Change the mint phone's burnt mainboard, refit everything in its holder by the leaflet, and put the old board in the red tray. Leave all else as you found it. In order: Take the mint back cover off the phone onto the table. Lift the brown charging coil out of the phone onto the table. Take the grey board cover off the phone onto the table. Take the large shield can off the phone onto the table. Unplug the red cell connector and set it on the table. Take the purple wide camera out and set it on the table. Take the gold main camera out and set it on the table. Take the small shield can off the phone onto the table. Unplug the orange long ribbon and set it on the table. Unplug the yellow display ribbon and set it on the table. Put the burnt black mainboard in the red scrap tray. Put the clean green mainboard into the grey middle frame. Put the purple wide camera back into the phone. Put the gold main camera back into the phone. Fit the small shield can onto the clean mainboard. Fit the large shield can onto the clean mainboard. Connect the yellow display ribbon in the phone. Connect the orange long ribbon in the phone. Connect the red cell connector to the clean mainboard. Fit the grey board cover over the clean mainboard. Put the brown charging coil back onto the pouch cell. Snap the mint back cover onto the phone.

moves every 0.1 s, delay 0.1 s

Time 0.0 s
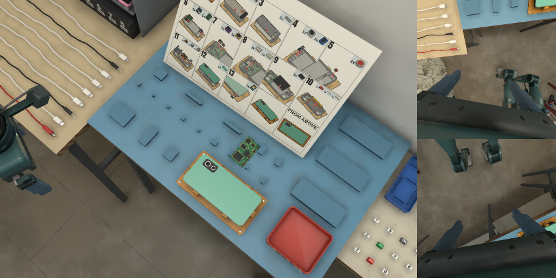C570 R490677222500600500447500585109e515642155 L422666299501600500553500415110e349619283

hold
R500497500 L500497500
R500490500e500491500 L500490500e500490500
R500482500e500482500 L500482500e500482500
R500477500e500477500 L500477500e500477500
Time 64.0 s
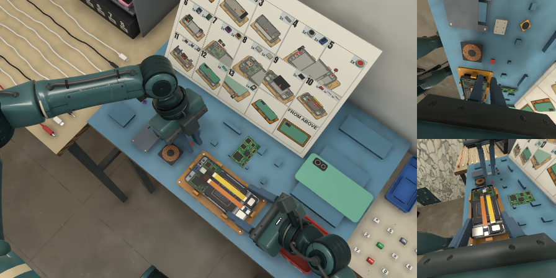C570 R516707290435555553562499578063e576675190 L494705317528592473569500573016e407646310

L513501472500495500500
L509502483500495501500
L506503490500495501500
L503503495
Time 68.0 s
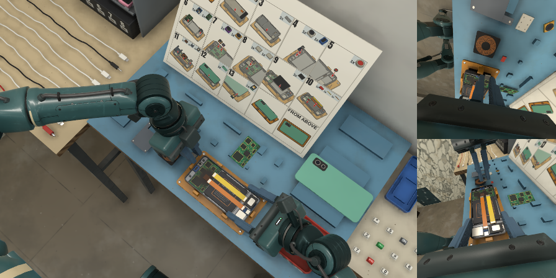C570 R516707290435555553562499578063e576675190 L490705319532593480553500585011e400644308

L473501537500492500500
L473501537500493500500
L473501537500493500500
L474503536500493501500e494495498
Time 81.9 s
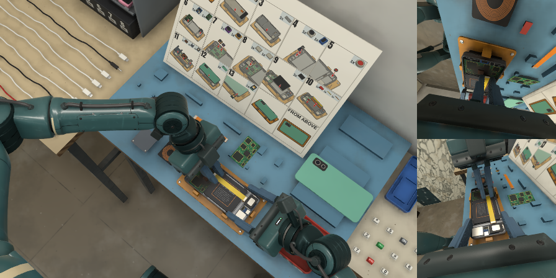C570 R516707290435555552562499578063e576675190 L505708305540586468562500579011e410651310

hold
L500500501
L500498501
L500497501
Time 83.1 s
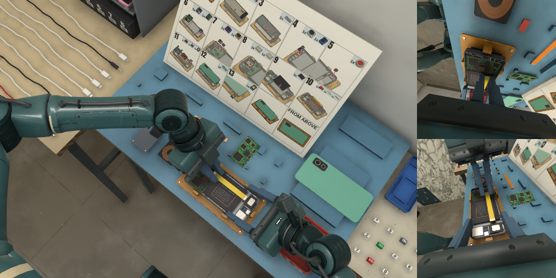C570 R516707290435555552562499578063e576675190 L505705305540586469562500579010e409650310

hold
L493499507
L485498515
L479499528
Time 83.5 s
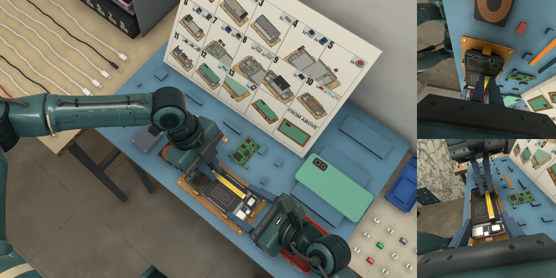C570 R516707290435555553562499578063e576675190 L502704307541586469562499579010e406649309

L477501538e489492499
L477501545
L479502547
L482507542
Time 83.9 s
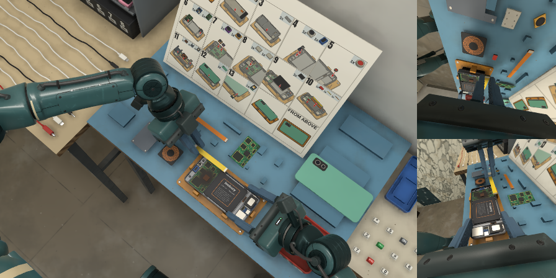C570 R516707290435555553562499578063e576675190 L492704325541586469562500579010e403646309

L486514534
L492521520501501501500
L497524508
L500519502
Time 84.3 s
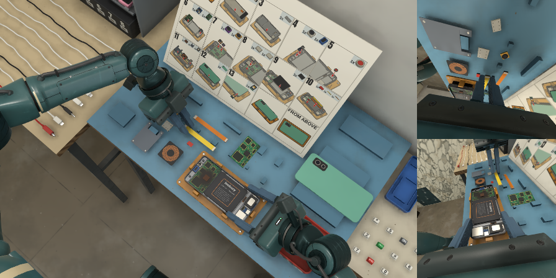C570 R516707290435555552562499578063e576675190 L488712334540586469562500578010e405649309

L501511501
L500505501
hold
hold
L500503501500500500513
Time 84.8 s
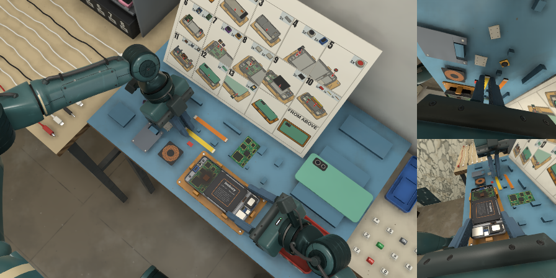C570 R516707290435555553562499578063e576675190 L488714334540586469562499578010e406650309

hold
hold
hold
R501507498 L499500499
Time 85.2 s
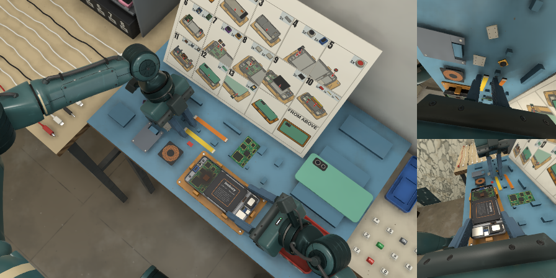C570 R516707290435555553562499578063e576675190 L488714334541586469562498578023e406650309

R501496498 L499495499
R497490500494500496500 L500487500501500502500
R491490506492500492500 L501478502503500504500
R484495512490500488460 L502477507504500506497
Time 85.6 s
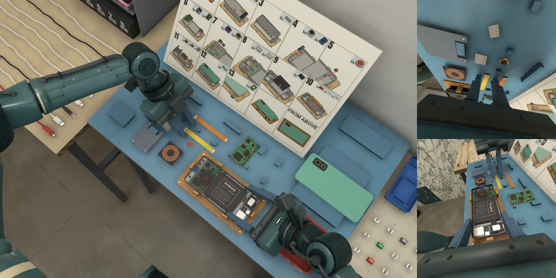C570 R516704290437560549562501578063e577671195 L488710334539587470562499578023e405648309

R478500518489500486460 L504481515505500507507
R474501521489500486460 L505487518505500507500
R473501521490500487467 L504492515505500507500e516492506
R475501519490500487500 L502496509504500505500e510493504
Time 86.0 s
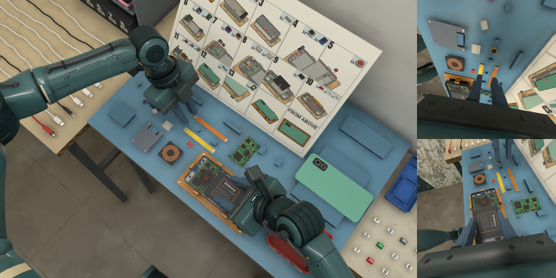C570 R506704298450578539562501578037e570664214 L489703340530592476562500578020e411644312

R479502516489500487500 L501499504
R485503512489500487500
R491505507490500487500
R496504503493500490500
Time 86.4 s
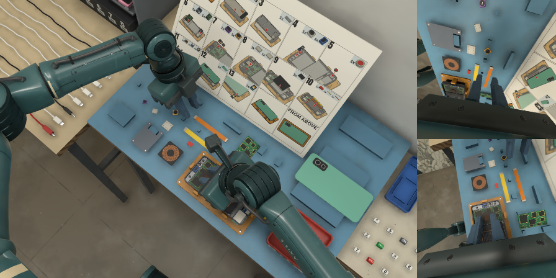C570 R498705304467591525562501578018e557656229 L490702342527594478562500578020e412643312

R499502500496500495500
hold
hold
hold
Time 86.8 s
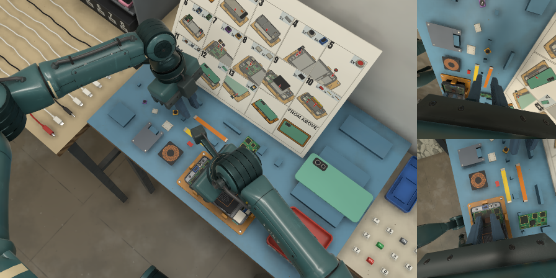C570 R497706304473594521562501578018e555654231 L490702341527594478562500578020e412644312

hold
L500500500
hold
L499500499
hold
L500500500
hold
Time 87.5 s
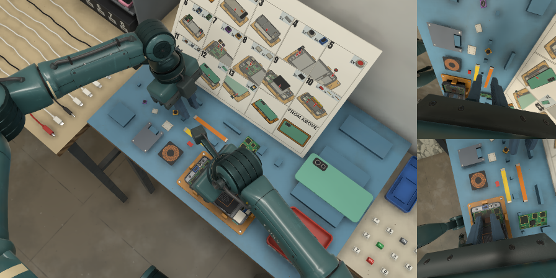C570 R497706304473594521562501578018e555654231 L489702341527594479562500578020e412643312

R500501500
R500503500
R501506500501499499500
R500508500
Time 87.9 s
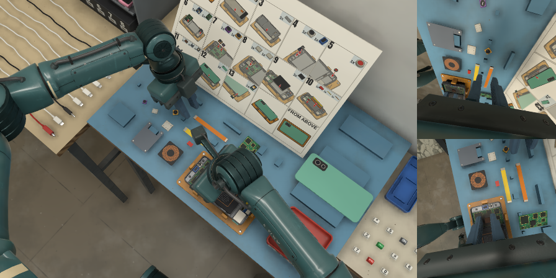C570 R498707304473594521562500579018e555655231 L489702341527594478562500578020e412643312

R500508500500500500500
R500505500
hold
R500501500500500500495
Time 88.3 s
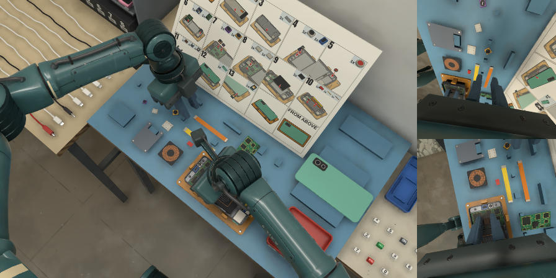C570 R498709304473594521562500579018e555656231 L489702341527594479562500578020e412643312

hold
R500501500500500500496
hold
R500501500500500500497
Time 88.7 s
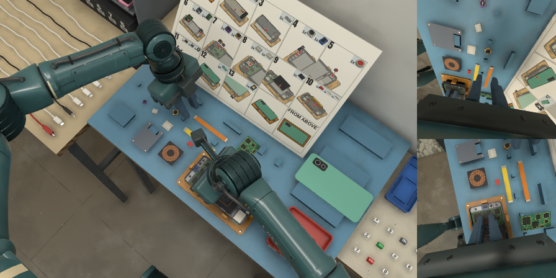C570 R498709304473594521562500579011e555656231 L489702341527594479562500578020e412643312

hold
R500500500500500500497
R500495500
R500490500
R500491500500500500497
hold
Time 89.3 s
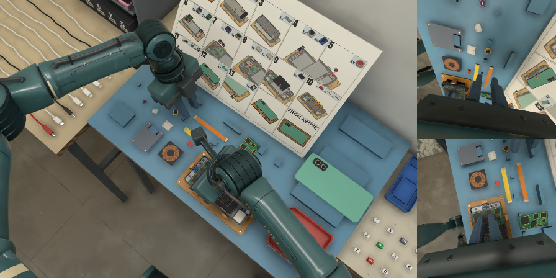C570 R498706304473594521562500579011e555654231 L489702341527594478562500578020e412643312

hold
hold
R507497496
R515494490
R527495483
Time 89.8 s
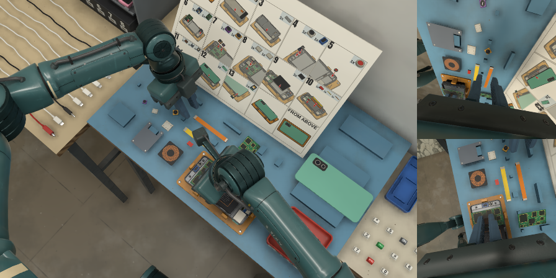C570 R500705303473594521562500579011e556654230 L489702341527594478562500578020e412643312

R535499477 L501500499500500501500
R539500474 L508501494502500503500
R539500474 L517502489504500504500
R539500474 L527503482504500505500
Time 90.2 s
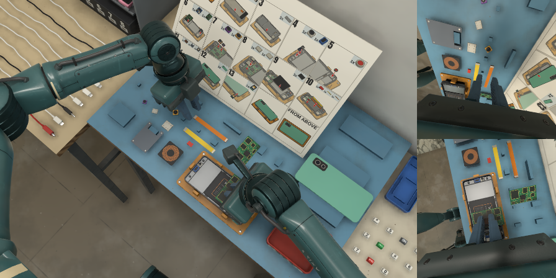C570 R514704293473594521562500579011e569654221 L492702340524595480562501578020e413643313

R540501473 L535503477504500506500
R540501473500500500500 L539504474504500506500
R540500473 L539504474505500506500e538499502
R538500474 L538504475505500505500
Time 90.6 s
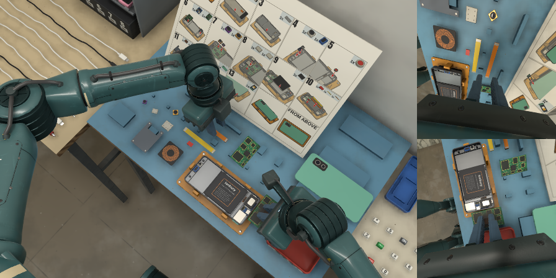C570 R533705281473594522562500579011e583654203 L509704329515598487562501578020e429644314

R537500476 L536503476504501505500
R531501480 L531504480504501505500
R524502484 L524505485504500506500
R514505490 L514508491505500506500
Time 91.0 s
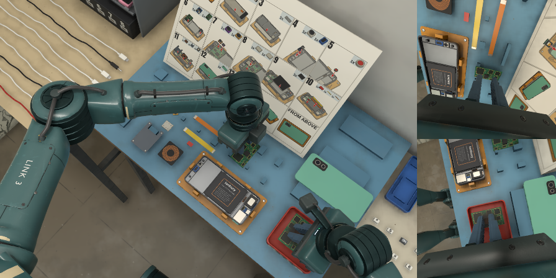C570 R547705272473594522562500579011e589653191 L522706321506600492562502578020e444645313

R507507496 L506508496504500505500
R502506499 L501506499
L500502500501500501500
hold
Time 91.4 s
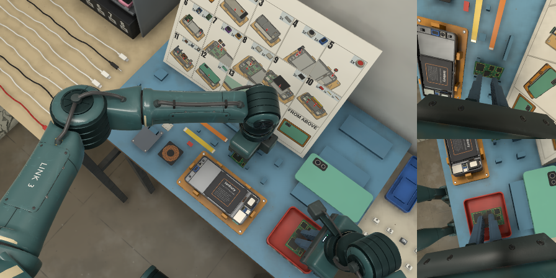C570 R548707271473594521562500579011e590653189 L523708320502600496562502578020e448645312

hold
hold
R499511500
R499520499
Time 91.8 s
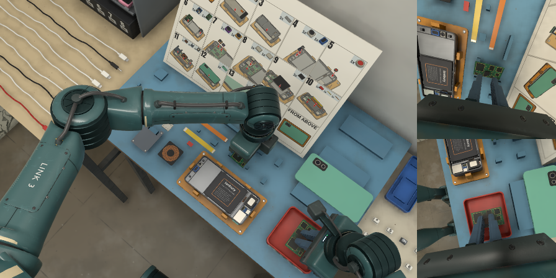C570 R548708271473594522562500579010e589654189 L523708319502600497562502578020e448645312

R499519498
R499511499
hold
hold
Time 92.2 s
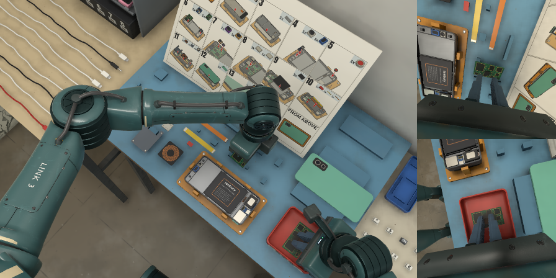C570 R548713271473594522562500579011e589656189 L523708319502600497562502578020e448645312

hold
R500501500
R500500500500501500513
hold
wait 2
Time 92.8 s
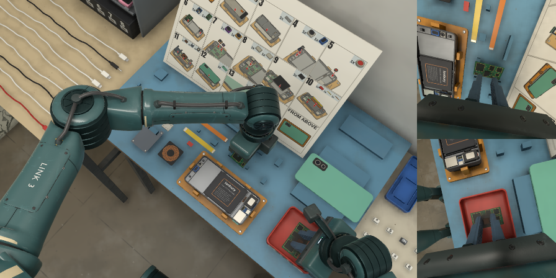C570 R548713271473594522562500578024e589656189 L523708319502600496562502578020e448645312

R500499500
R500493500
R500486500
R500480500
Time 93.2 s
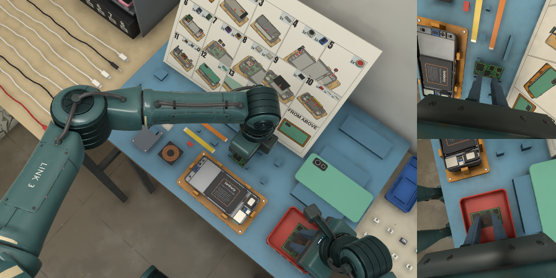C570 R548711271473594522562500578024e589655189 L523708319502600496562502578020e448645312

R502478503500499500540
R510480515500499500540
R519483527500500500540 L500501500
R525490534499500500540 L500508500500500498500
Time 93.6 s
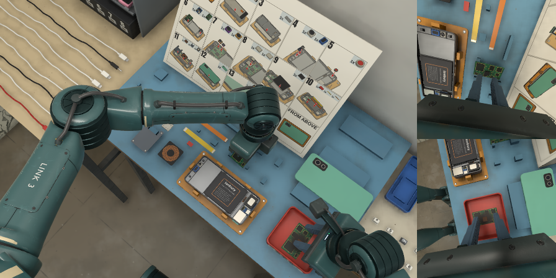C570 R551703275473594522562499579039e589651193 L523708319502600497562502578020e448645312

R527494537500500500540 L500513500500500497500
R527496538500500500537 L499512500
R526497536 L499508500
R522498530 L499505500
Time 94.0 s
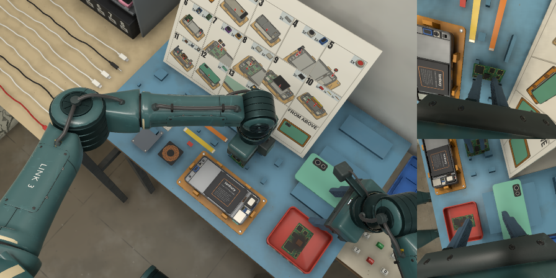C570 R562700290473594521562501579075e584649206 L523713319504600497562500578020e447648311

R517498524 L500503500
R512499517 L500502500
R508499511
R504500505
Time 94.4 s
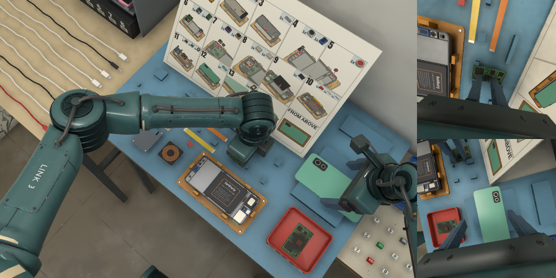C570 R568700300473594521562500579090e579647214 L523714319504600497562500578020e447648311

R502500502
hold
L500501500500500500495
hold
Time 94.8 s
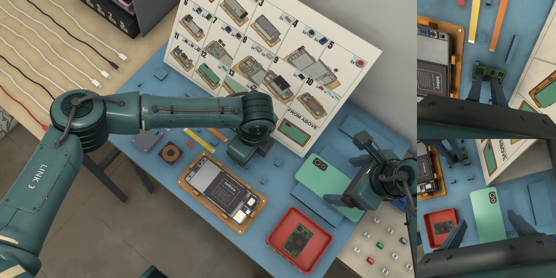C570 R569700300473594521562500579090e579646214 L523714319504600497562500578020e447648311

hold
L500501500500500500495
hold
L499501500500500500497
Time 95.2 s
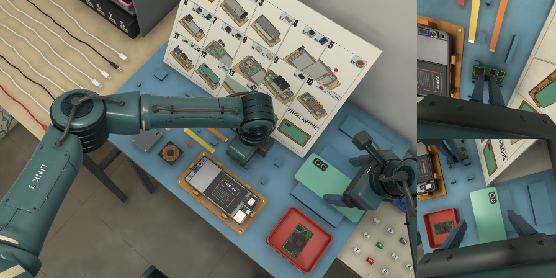C570 R569700300473594521562500579090e579646214 L523714319504600497562500578012e447648311

hold
L500501500500500500497
L500501501500500500497
hold
L500501501500500500497
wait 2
L500494500
L499487500
L498480499500500498500e492487505
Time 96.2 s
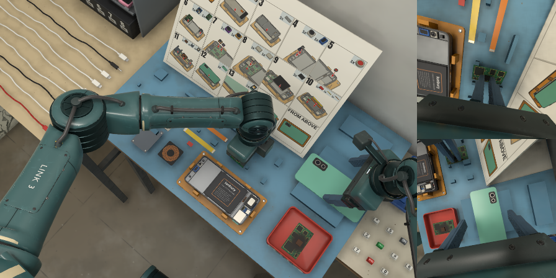C570 R569700300473594521562500578090e579646214 L523713319504600497562500578011e447648311

L494479496500500496500e485488506
L482484488500500495500
L469490480501500496500
L462496476501500496500
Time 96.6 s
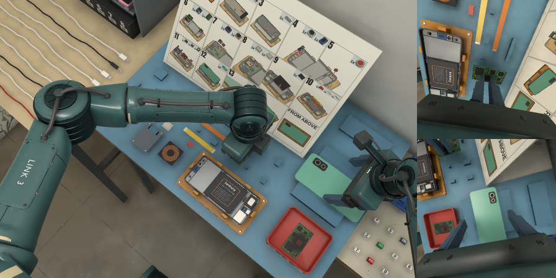C570 R569700301473594521562500578090e579646214 L518705316510600498562496578011e435644314

L462498476500500496500
L467500478500500496500
L475500483500500496500
L483503488500500496500
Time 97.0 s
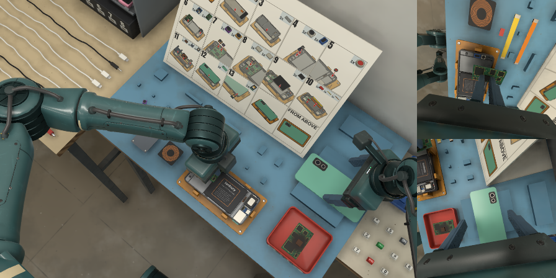C570 R569700301473594521562500579090e579646214 L503704306516599499562491578011e418644313

L490503494500500496500
L496503497
hold
hold
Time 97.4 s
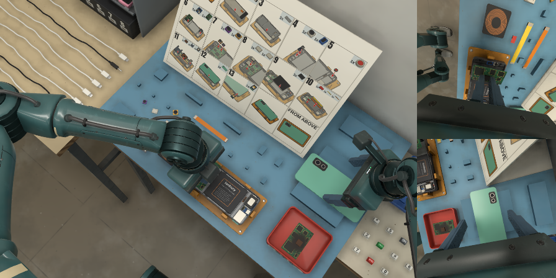C570 R569700300473594521562500579090e579646214 L500705304520598499561488578011e414645312

hold
L500502500501501500500
L500504500
L500505499501501500500
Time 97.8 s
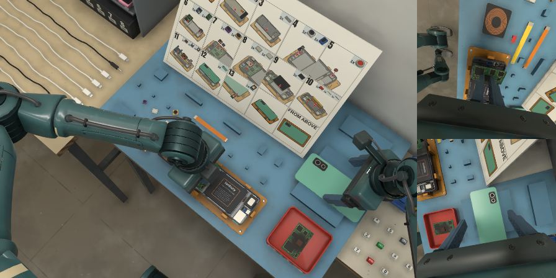C570 R569700300473594521562500579090e579646214 L500705304520598500562488578011e414645312

L501505499
L501504498
L500502497
L500502498496500500500
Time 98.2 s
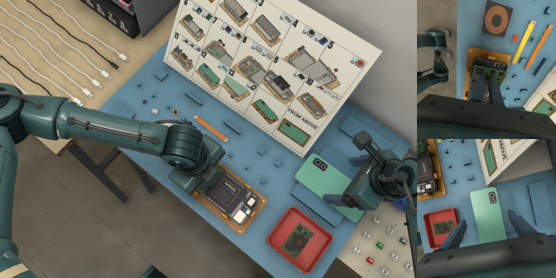C570 R569700301473594521562500579090e579646214 L500707303520598500562487577011e415646312

L500503499491500500500e498499500
L500504500489500500500
L500503500490500500500
L500502501493500499500
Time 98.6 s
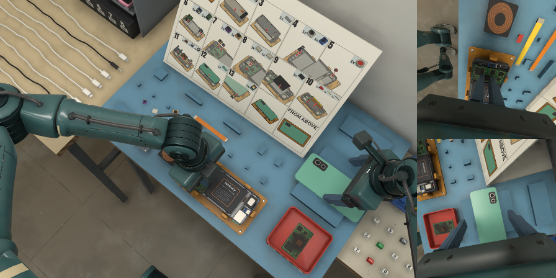C570 R569700301473594521562500579090e579646214 L500708303520597489562496578011e414646312

hold
L500500501500500500500
hold
hold
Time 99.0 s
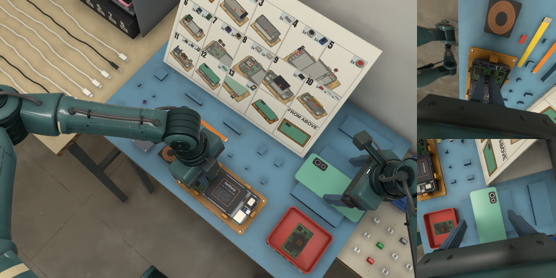C570 R569700300473594521562500579090e579646214 L500709303521597485562499578011e414646312

hold
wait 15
L500500500500500500507
hold
hold
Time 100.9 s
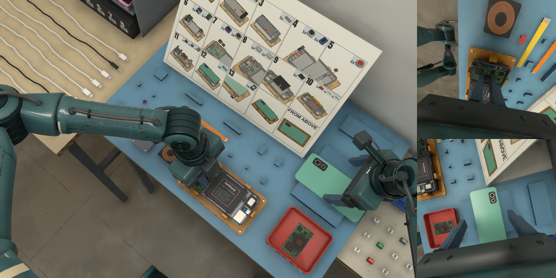C570 R569700300473594521562500579090e579646214 L500709304521597485562499578018e414646312

hold
L500499500
L500494500
L498489502500503500500
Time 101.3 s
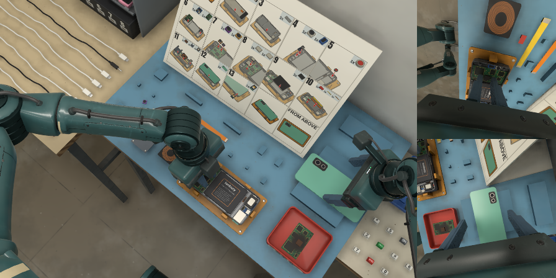C570 R569700301473594521562500579090e579646214 L500708304521597485562499578018e414646312

L493490509498510499500
L486494517496516499504
L477498528495518499500
L472499535495519499497
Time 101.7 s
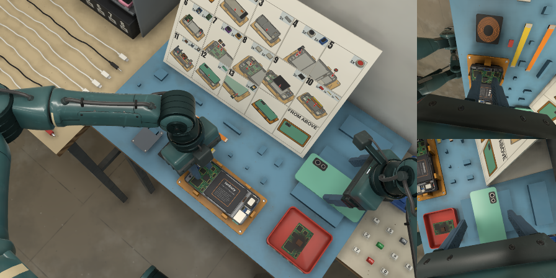C570 R569700301473594521562500579090e579646214 L494705310518595477576501565022e410644312

L469500538496520499500
L469500539496520499500
L469500540496519499500e500495501
L469500540495519499500
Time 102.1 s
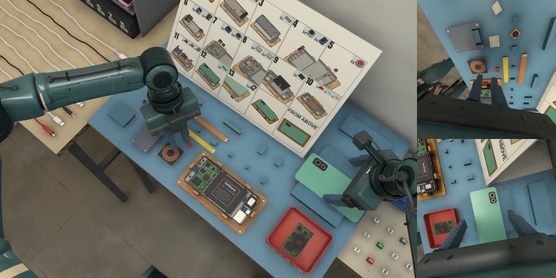C570 R569700300473594521562500579090e579646214 L481705327512593466591503541019e408643311

L469500539496520499500
L470500539496520499500
L471500538496520499500
L473502535496520499500
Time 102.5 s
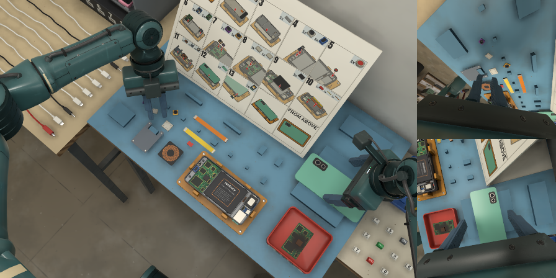C570 R569700300473594521562500578090e579646214 L467704343503590457599503513019e414643313

L479508527496520499500
L486514518496519499500
L493515509496520499500
L497511503497518499500
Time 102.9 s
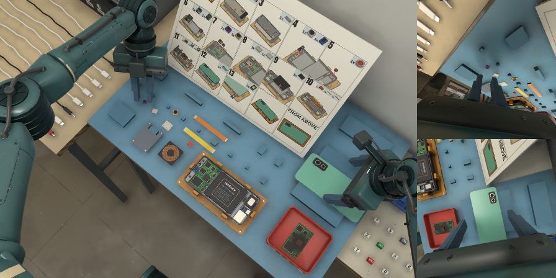C570 R569700301473594521562500578090e579646214 L460709351493587452599500485019e427645314

L500506500499510500500
hold
hold
L500504500500501500497
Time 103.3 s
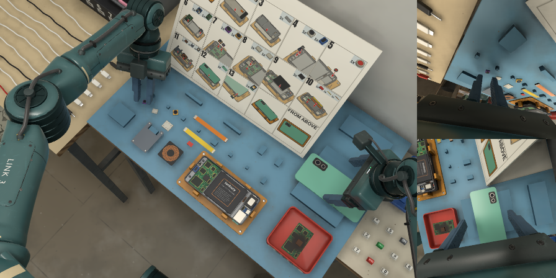C570 R569700301473594521562500579090e579646214 L460710351489587452597500476019e430645314

L499508500
L500509500500501501500
L500506500
L501503500
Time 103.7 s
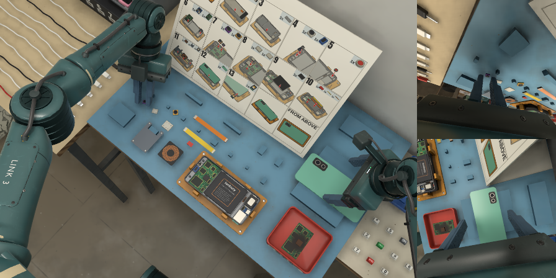C570 R569700301473594521562500578090e579646214 L460713351487587452597500475016e432647314

hold
hold
L500500500500500500495
hold
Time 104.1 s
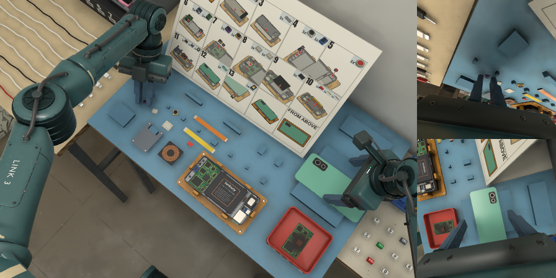C570 R569700301473594521562500579090e579646214 L460714351487587452597500475011e433647313

L500500500500500500497
hold
L500500500500500500497
hold
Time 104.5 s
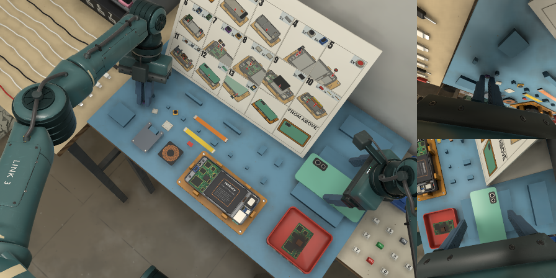C570 R569700300473594521562500579090e579646214 L460714351487587452597500475008e433647313

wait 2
L500494500
L500488500
L501481499500503500500
L504479495500506500500
